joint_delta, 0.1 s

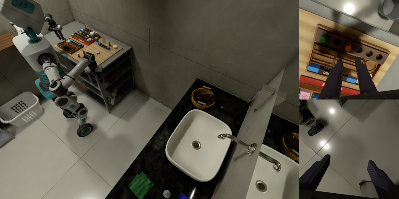R joints 75 105 -61 121 -79 100 -29, 278 -470 1033, 0 0 -100, 74 -67 0, 87. L joints 97 93 -90 124 -96 93 -108, 353 442 986, 13 12 -98, -65 76 1, 27. Torso joints 385. Base. Camera -34 -1420 2007, 42 43 -80, 73 -68 1

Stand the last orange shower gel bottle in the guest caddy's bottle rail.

R500499500499500500499500 L529445549494539568546503 B500500500
